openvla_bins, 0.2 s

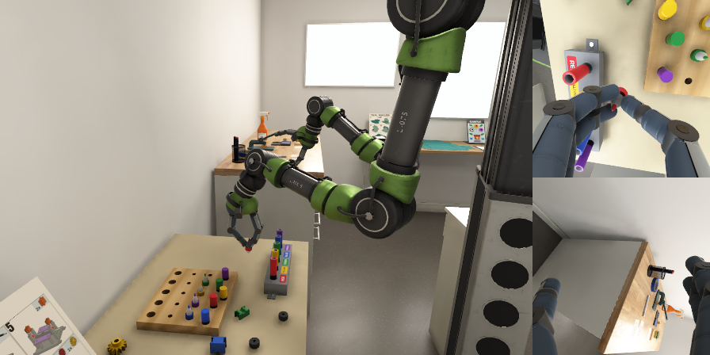R 83 -111 1377, -62 36 69, -40 -91 12, 126, tips 0 -75 146, 12 74 147, -12 74 147. L -56 182 981, 10 96 26, -98 6 17, 2, tips 0 8 145, 12 -10 147, -12 -11 147. Base. Camera 594, 0 -96 -28

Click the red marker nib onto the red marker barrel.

128 128 128 128 128 128 255 128 128 128 128 128 128 128 128 128 156 129 123 127 127 126 0 128 128 128 128 128 128 128 128 128 128 128 128
